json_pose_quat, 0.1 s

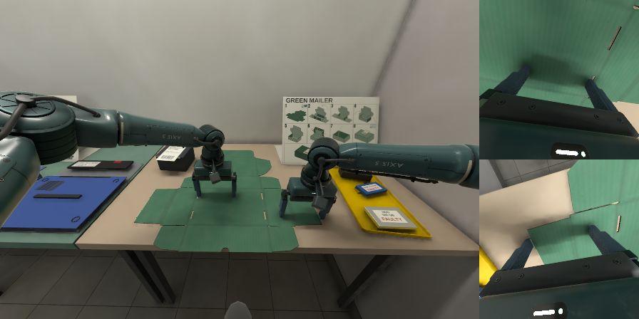R 433 -190 14, 0 3 -100, 3 100 3, 110. L 521 76 15, 1 0 -100, 3 100 0, 110. Base. Camera 116 -1 406, 85 -1 -53, -1 -100 0
{"right": {"position": [0.433, -0.190, 0.014], "rotation": [0.000, -0.015, -1.000, -0.015], "gripper": 0.110}, "left": {"position": [0.521, 0.076, 0.015], "rotation": [0.003, 0.015, 1.000, 0.000], "gripper": 0.110}, "base": [0.000, 0.000, 0.000]}

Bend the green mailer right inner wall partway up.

{"right": {"position": [0.435, -0.181, 0.019], "rotation": [0.001, -0.014, -1.000, -0.023]}, "left": {"position": [0.521, 0.076, -0.002], "rotation": [0.000, 0.013, 1.000, -0.001]}}
